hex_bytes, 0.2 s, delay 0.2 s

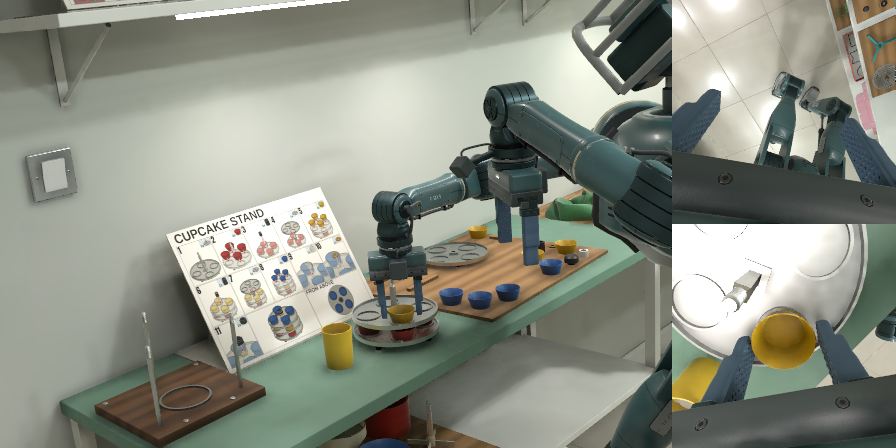R 67 613 1602, 1 100 0, 100 -1 1, 58. L 231 387 1231, 0 100 0, -12 0 99, 110. Base. Camera 689, -3 26 97, 99 10 0

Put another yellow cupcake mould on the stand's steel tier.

8018017808008008006CC800800800800800800000800800800
